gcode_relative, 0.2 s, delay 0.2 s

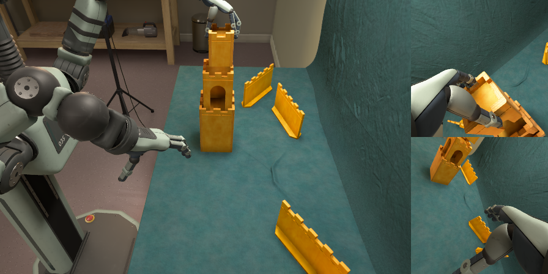R 459 -238 380, -1 1 -100, 77 64 0, 81, tips 13 -26 94, 18 104 95, 3 105 96, -10 106 92. L 570 239 448, 0 -21 -98, -100 -6 1, 71, tips 12 3 105, 17 -82 106, 4 -80 106, -11 -80 102. Camera 601 -642 822, -7 74 -66, 100 8 -1

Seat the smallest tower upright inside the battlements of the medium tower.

T1 G91 G1 X0.3 Y-0.5 Z-0.2
T2 G91 G1 X-0.3 Y-0.5 Z-0.8 A0.0 B0.0 C0.0 S55.8
